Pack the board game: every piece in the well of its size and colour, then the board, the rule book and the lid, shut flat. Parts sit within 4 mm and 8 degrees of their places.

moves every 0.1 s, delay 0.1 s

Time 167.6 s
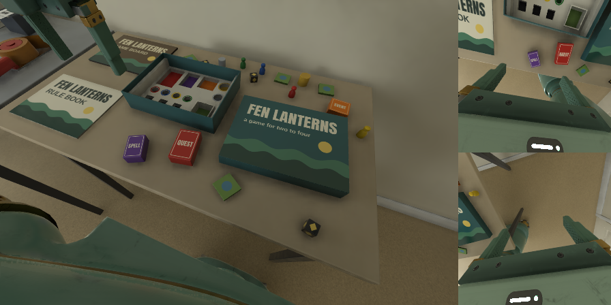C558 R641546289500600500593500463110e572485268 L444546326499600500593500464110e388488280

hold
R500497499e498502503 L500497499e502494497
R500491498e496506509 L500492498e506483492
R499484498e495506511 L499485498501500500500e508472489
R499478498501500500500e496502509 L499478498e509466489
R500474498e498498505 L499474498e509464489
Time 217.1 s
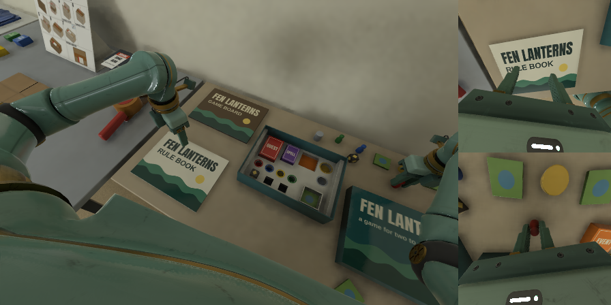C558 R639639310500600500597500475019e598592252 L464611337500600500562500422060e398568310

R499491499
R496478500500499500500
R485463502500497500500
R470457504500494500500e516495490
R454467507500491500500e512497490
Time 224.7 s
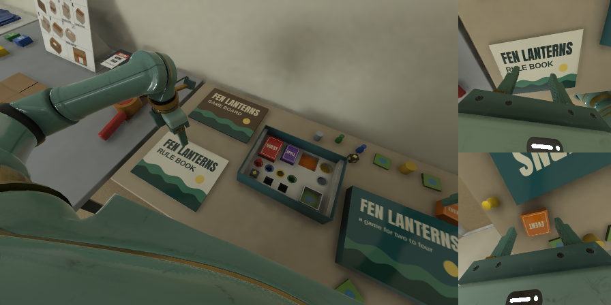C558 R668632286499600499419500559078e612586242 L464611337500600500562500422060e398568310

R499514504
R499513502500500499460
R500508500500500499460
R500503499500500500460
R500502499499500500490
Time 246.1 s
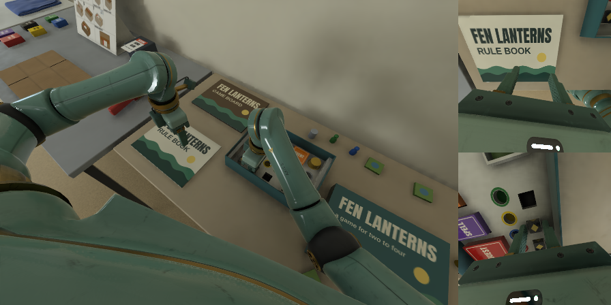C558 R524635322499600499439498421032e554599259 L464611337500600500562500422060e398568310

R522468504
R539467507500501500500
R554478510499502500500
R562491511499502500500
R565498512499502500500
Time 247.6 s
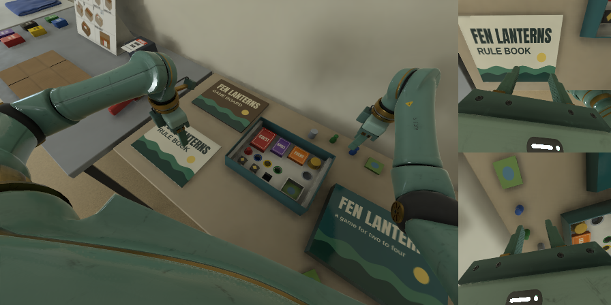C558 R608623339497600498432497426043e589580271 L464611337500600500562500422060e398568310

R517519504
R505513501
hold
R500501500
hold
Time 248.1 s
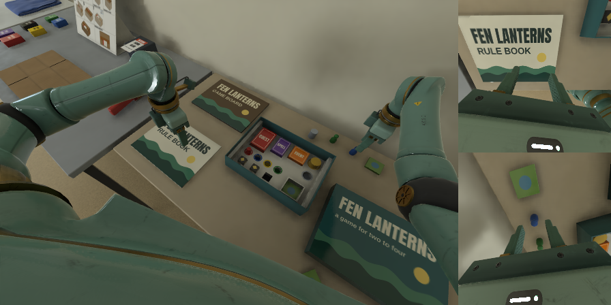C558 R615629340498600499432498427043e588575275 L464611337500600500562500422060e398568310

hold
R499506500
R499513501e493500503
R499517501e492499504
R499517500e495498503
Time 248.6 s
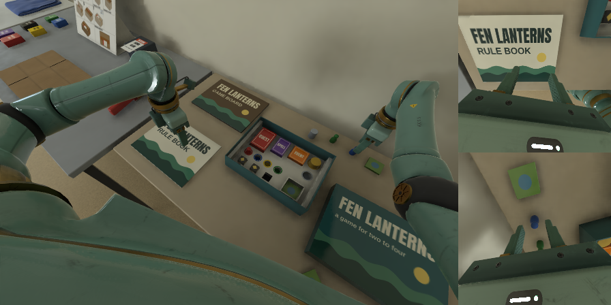C558 R615633341498600499432498427043e587575275 L464611337500600500562500422060e398568310

R500516500e498498502
R500514500500499500460e500496501
R500509500500500500460e500498501
R501503500501500499475e500500501
Re499502500
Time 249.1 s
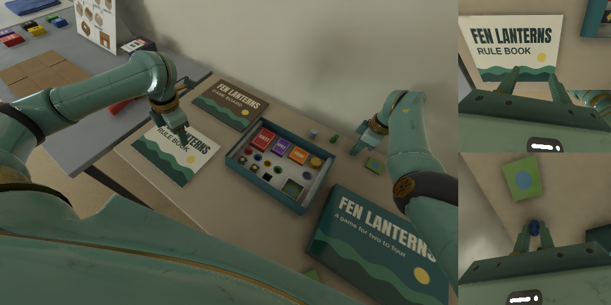C558 R615639341498600499432498427019e586573277 L464611337500600500562500422060e398568310

R500502499500500500500
hold
hold
R499490499
R496476498
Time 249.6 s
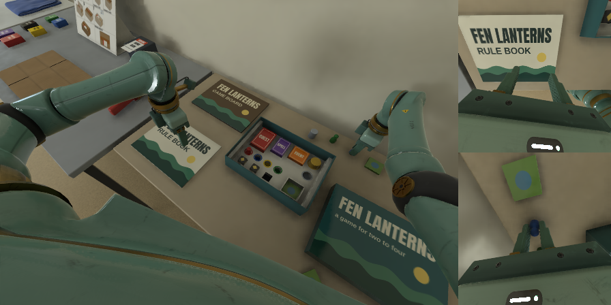C558 R615639341498600499432498427019e586573277 L464612337500600500562500422060e398568310

R483461498
R466456496499499500500
R448467495499498500500e491519490
R437482494499498501500
R432493493499498502500
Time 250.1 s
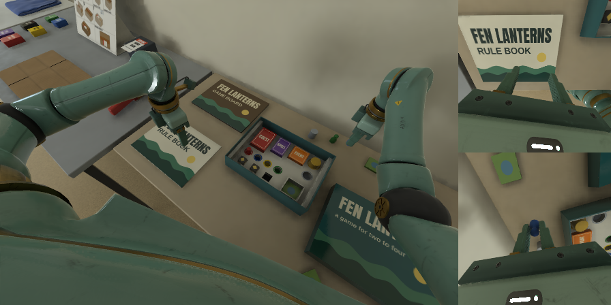C558 R599622340500600499433500425019e583582272 L464611337500600500562500422060e398568310

R431495494499498502500
R431496494500498501500
R431496494500498501500
R431496494500498501500
R431496494499498501500e477501503
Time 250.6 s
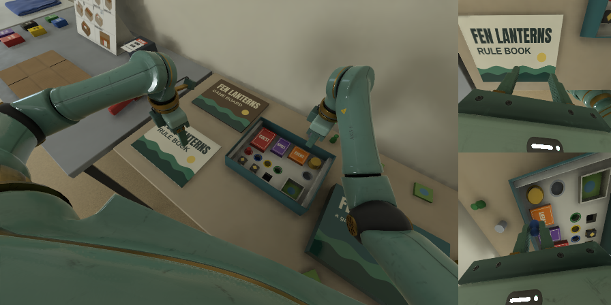C558 R564619336499600499436499423019e572589269 L464611337500600500562500422060e398568310

R431497494500498501500e480498505
R434500494500498501500e478497505
R443512494e469502499
R456524495500499501500e463508492
R473530497e471510489
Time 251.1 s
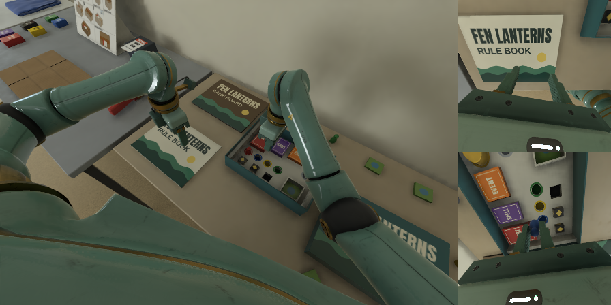C558 R532622334499600498438498421019e559589271 L464611337500600500562500422060e398568310

R488528499e484508491
R497518500e494505495
hold
R500501499
hold
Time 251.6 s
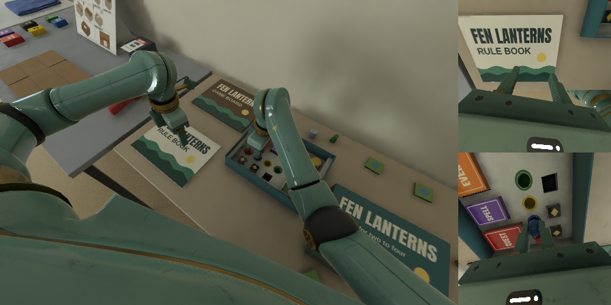C558 R527631333498600499438498421019e551592267 L464611337500600500562500422060e398568310

hold
R500503500499499499500
R500506500e501497502
R500508500e502499502
R500509500500500500500e502500500
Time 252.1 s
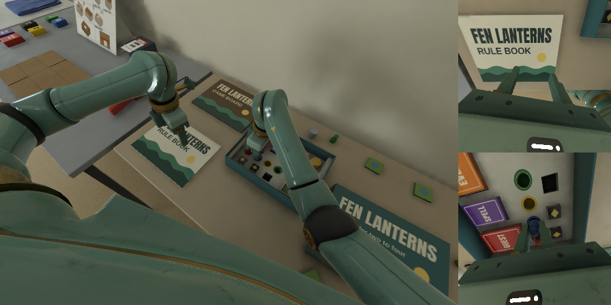C558 R527633333500600498439498421019e551592267 L464612337500600500562500422060e398568310

R500510499e501502499
R500508500e501501499
R500505499
R500501500
hold
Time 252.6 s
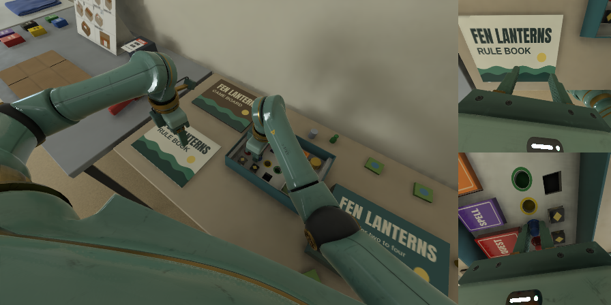C558 R527637333499600498439498421019e552592267 L464611337500600500562500422060e398568310

hold
R500500500500500500510
R500500499500500500508
hold
hold
R500498500
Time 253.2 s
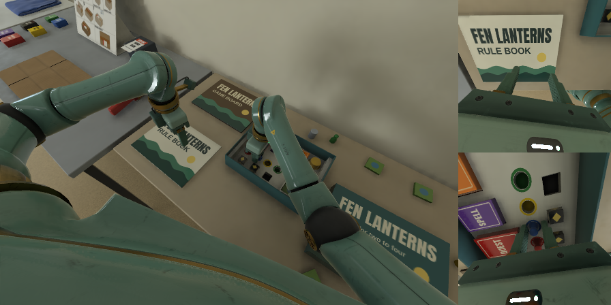C558 R527637333499600498439498421027e552592267 L464612337500600500562500422060e398568310

R500489500
R501477499
R506462498
R515454496500500500521
R534466493
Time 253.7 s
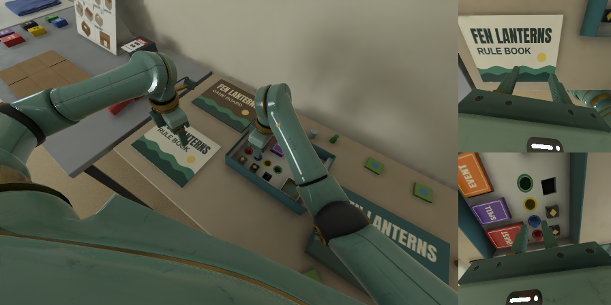C558 R529626333500600498439498421027e556591269 L464612337500600500562500422060e398568310

R551484488499499500500
R561496486
R563498486499499500500
R563498486499499500500
R562498486500499500500
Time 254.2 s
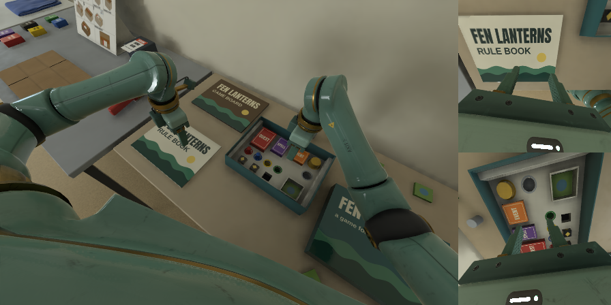C558 R556619327499600498440498420048e580589266 L464611337500600500562500422060e398568310

R562498485500499500500
R562498485
R563498486499499500500
R562499486
R562498486500499500500
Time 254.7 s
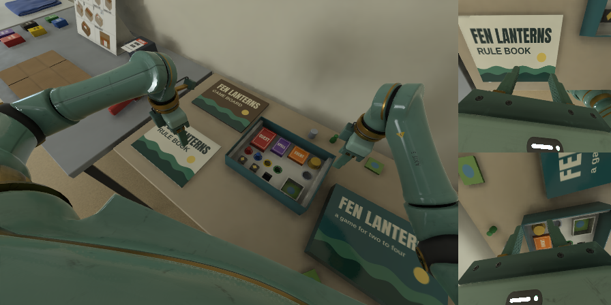C558 R589618320499600498442498419048e599589255 L464611337500600500562500422060e398568310

R561498486
R562498486500499499500e517495485
R562498486500499499500e512496489
R562498486500499499500e509495493
R561498486500499499500e509492496
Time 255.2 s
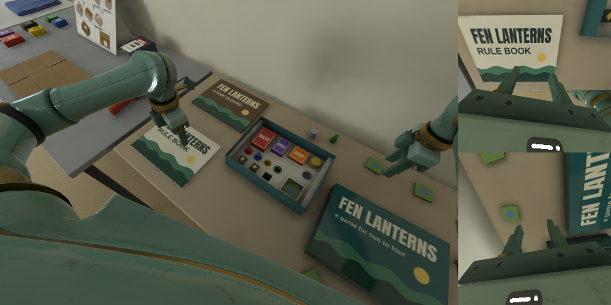C558 R621618313498600499443498418048e609586247 L464611337500600500562500422060e398568310

R560498487e508491501
R556499488500499499500e507490505
R540505491e502494505
R522510495e496500505
R508509498500500499500e495504504
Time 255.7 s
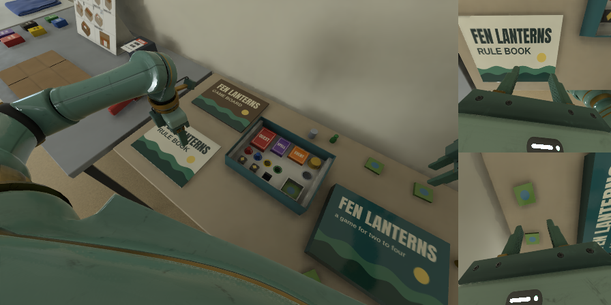C558 R647619307498600499444498417048e613581247 L464611337500600500562500422060e398568310

Re497503502
hold
hold
B500500501
B499502509
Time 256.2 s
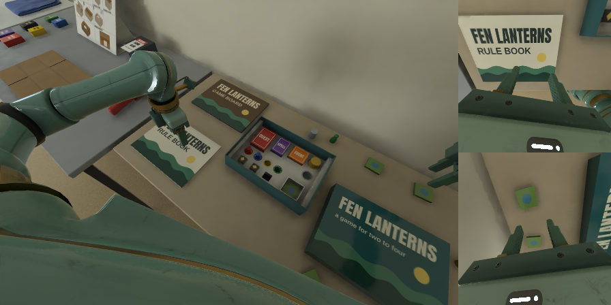C558 R648620307499600499444499417048e612582248 L464611337500600500562500422060e398568310

B498507523
B497513539
B496517553
B494520564
B493522570
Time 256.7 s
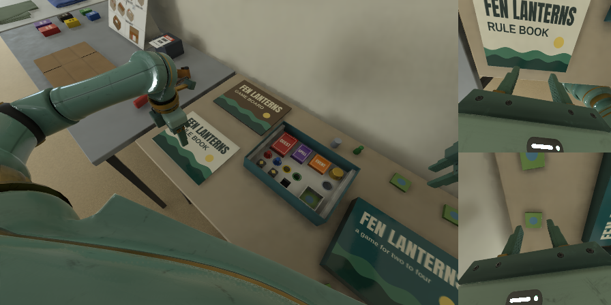C558 R648620307499600499444499417048e613582245 L464611337500600500562500422060e401568312

B493523572
B494522568
B495520560
B496516549
B497511533
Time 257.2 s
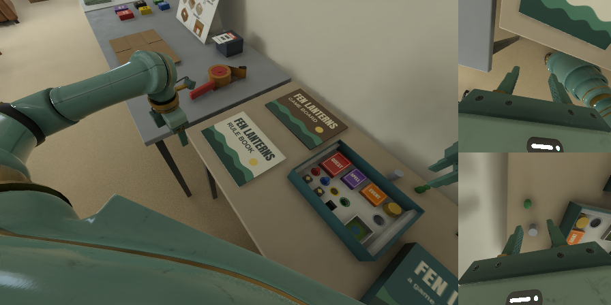C558 R648620307499600499444499417048e613582246 L464611337501600500562500422060e400568311

B499505517
hold
R502501499
hold
hold
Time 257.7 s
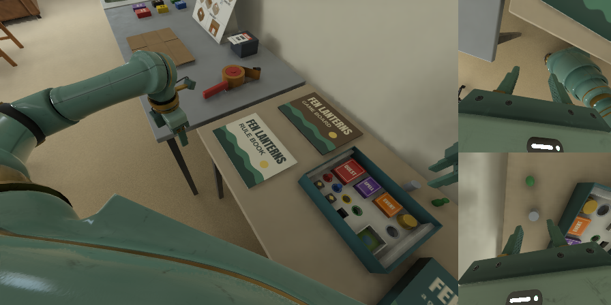C558 R648621307499600499444499417048e611582248 L464611337500600500562500422060e397568310

hold
hold
R501510500
R501521500
R501530500e483512509
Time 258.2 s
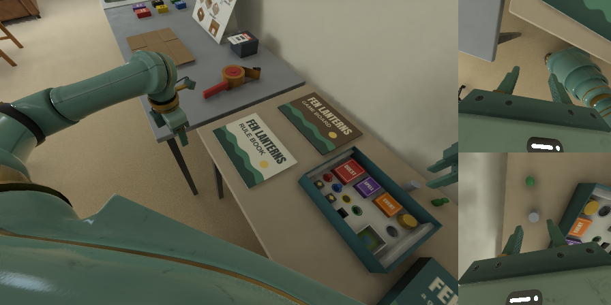C558 R649623307499600499444499417048e611583248 L464611337500600500562500422060e398568310

R502532500e480511512
R501529500e482509511
R500521500500500500460e488505507
R500512499500500500460
R500505500500500499463
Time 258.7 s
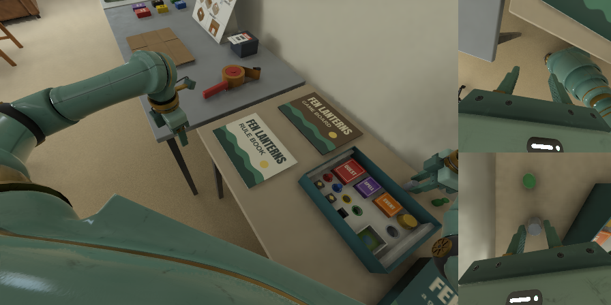C558 R649637307498600499444498417025e603587253 L464611337500600500562500422060e398568310

hold
hold
hold
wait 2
R500490498
R498476496
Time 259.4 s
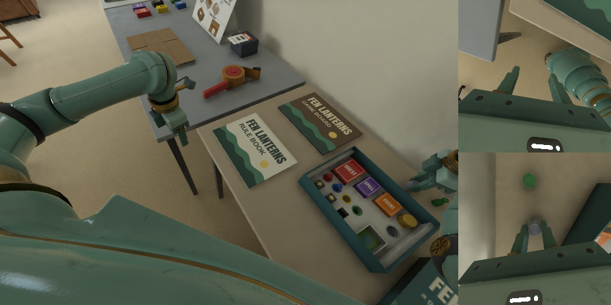C558 R649637307499600499444498417025e603587253 L464611337500600500562500422060e398568310

R491459488
R480452478
R468462466500499501500
R458479458500498502500e522505439
R452492452500497502500e516504436
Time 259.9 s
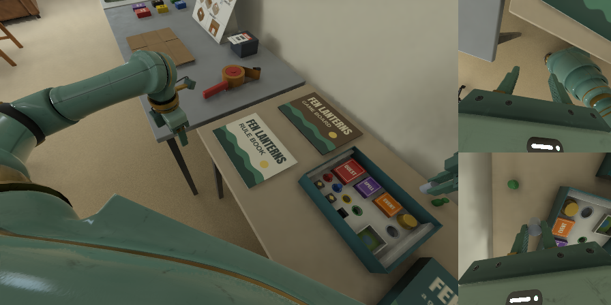C558 R640618297501600500445501417025e610589239 L464611337500600500562500422060e398568310

R452500451499497502500e507504440
R456510454
R462518461498499502500
R475525475
R488526488499499501500
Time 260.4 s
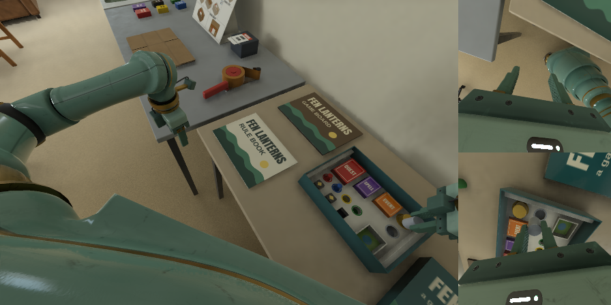C558 R619622275499600500448499415025e610595211 L464611337500600500562500422060e398568310

R496517495
R499506498
hold
hold
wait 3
R499500501
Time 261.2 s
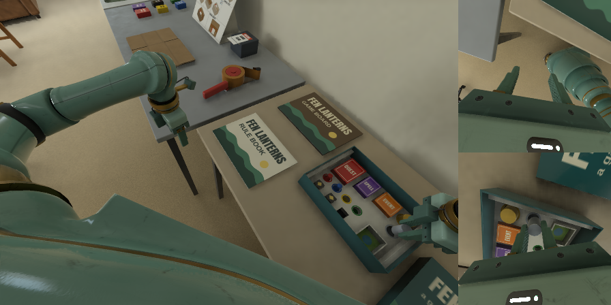C558 R617628273499600499448499415025e604599207 L464611337500600500562500422060e398568310

hold
hold
hold
R501505500500501500500
R501510500
R501511500
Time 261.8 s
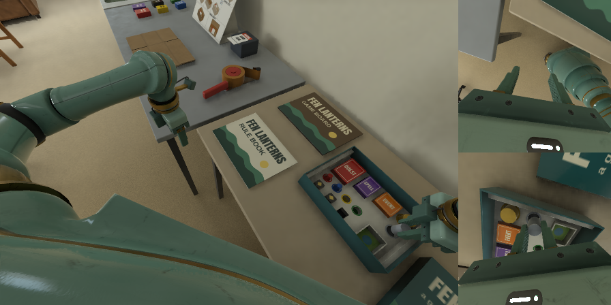C558 R617629273499600499448499415025e603600208 L464611337500600500562500422060e398568310

R501510500
R500511500
R500511500
R500506500
hold
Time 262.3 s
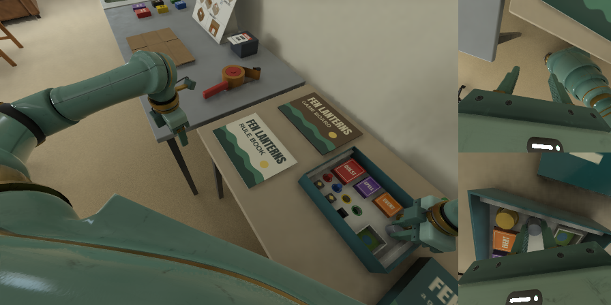C558 R617635273499600499447498415025e598603208 L464611337500600500562500422060e398568310

hold
R500500500500500500510
R500500500500500500508
hold
hold
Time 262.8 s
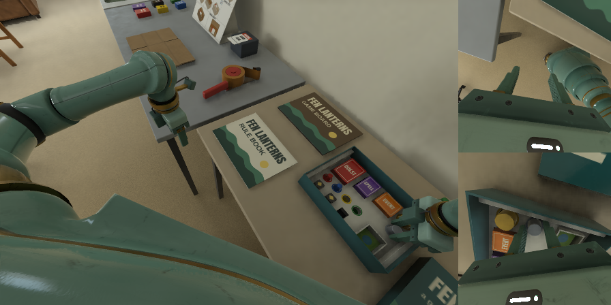C558 R617636273499600499447498415033e598604209 L464611337500600500562500422060e398568310

R500493499
R500482499
R504467501500501500500
R512454502500504500500
R528457505500507500538
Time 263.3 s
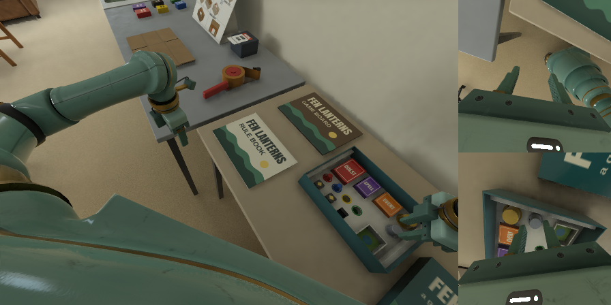C558 R618626274499600499446499416033e604600208 L464611337500600500562500422060e398568310

R547474509500512500500
R559491512500515501500
R564501513500516500500
R564506512500516499500
R564507512501517499500e503490538
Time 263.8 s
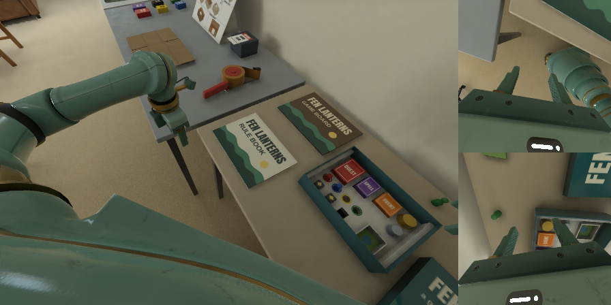C558 R645618279498600499428498430071e616589218 L464611337500600500562500422060e398568310

R556506511501515499500e504487538
R543504508501511498500e501489533
R526503505500506498500e499493523
R511501502e498498511
hold
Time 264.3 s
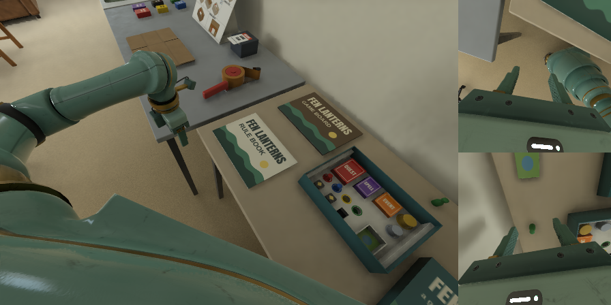C558 R667620283498600499416498446071e618583235 L464611337500600500562500422060e398568310

hold
hold
R500500500 B497497500
B492492500
B487486501
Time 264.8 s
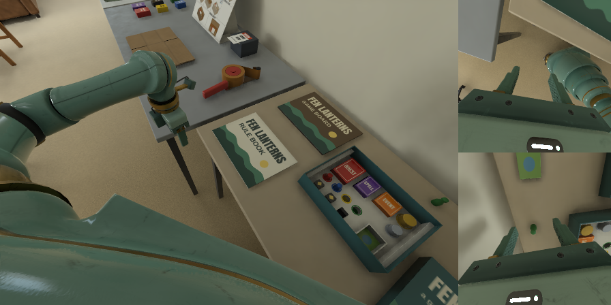C558 R667620283499600499416499446071e617583235 L464612336500600500562500422060e398568310

B481481500
B476475500
B472471500
B469467501
B466464500
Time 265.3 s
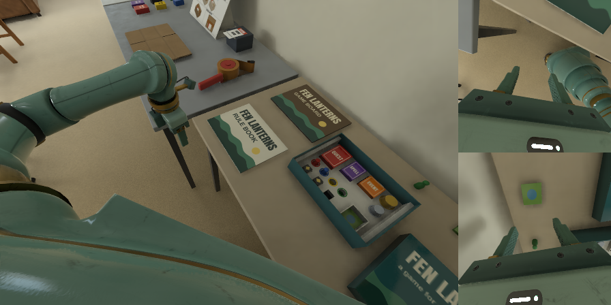C558 R667620284499600499416499446071e616583238 L464611337500600500562500422060e397568312

B465463500
B464462500
B464462501
B465464501
B467466500
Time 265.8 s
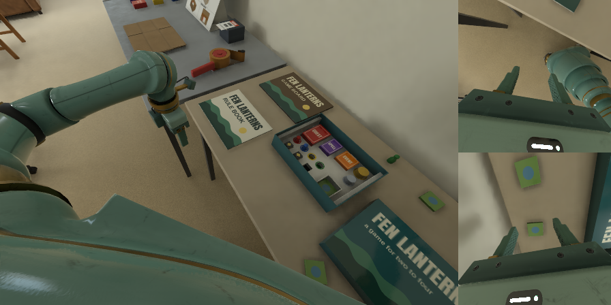C558 R667621284499600499416499446071e616583238 L464611337500600500562500422060e397568313

B471469500
B475474500
B479478500
B484483500
B490490500
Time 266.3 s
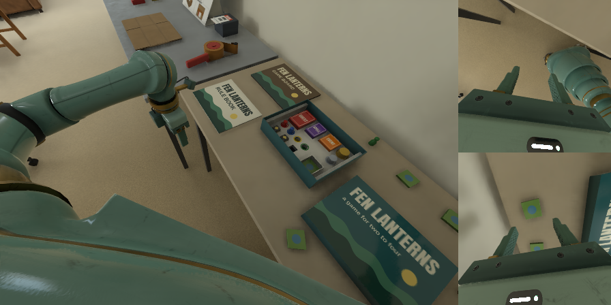C558 R667620284499600499416499446071e617583237 L464611337500600500562500422060e397568311

hold
hold
hold
hold
hold
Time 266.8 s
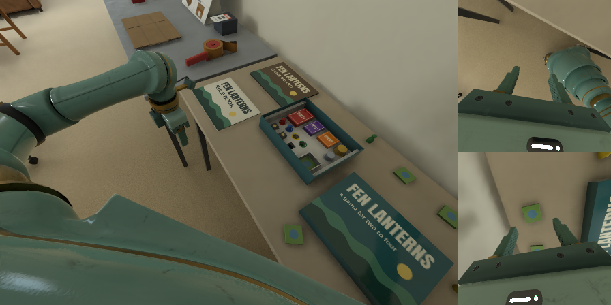C558 R667620284499600499416499446071e617583235 L464611337500600500562500422060e398568310

R500507500
R501516501
R502524501e488509512
R502528501e486509515
R501530501
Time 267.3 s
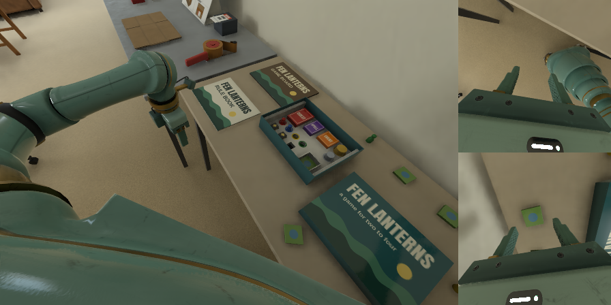C558 R668628284499600499416499446071e614585238 L464611337500600500562500422060e398568310

R502529501
R502525501e489503513
R501519501500500499460e491502512
R500511501500499499460
R500504500500500500460
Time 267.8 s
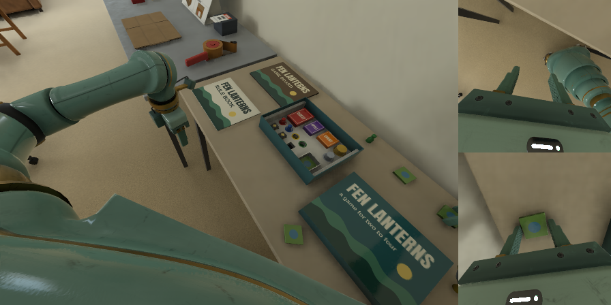C558 R668641285499600499416499445049e609587245 L464611337500600500562500422060e398568310

R501503499500500500490
R500503499500500500490
R500503499500500499490
hold
R500503500500500500500
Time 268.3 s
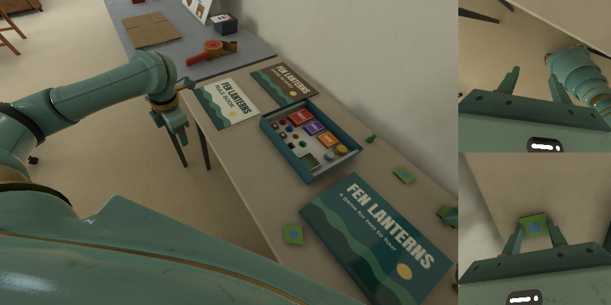C558 R668641285499600499416499445049e609587245 L464611337500600500562500422060e398568310

hold
hold
hold
R495495502
R486487506
R468483514500501500500
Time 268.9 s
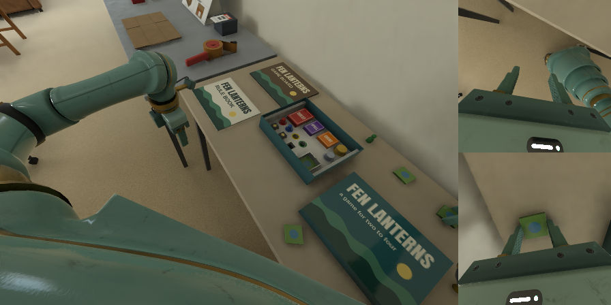C558 R667640285499600499416499445049e608588245 L464611337500600500562500422060e398568310

R450484522
R441486526500501501500
R440487527500502501500
R440487527
R439486527500502501500
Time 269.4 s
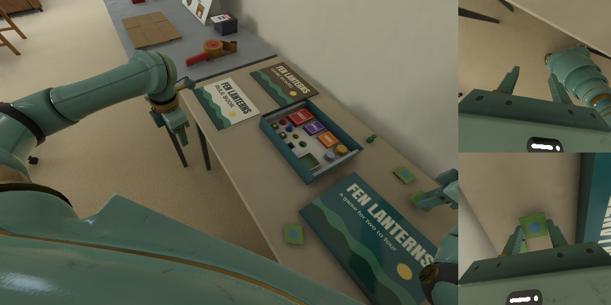C558 R644632295500600499415500447049e599596243 L464611337500600500562500422060e398568310

R439486527
R440486526500501501500e497499506
R440486526501502501500e503494507
R440486526e505491512
R441486526500502502500e502489518
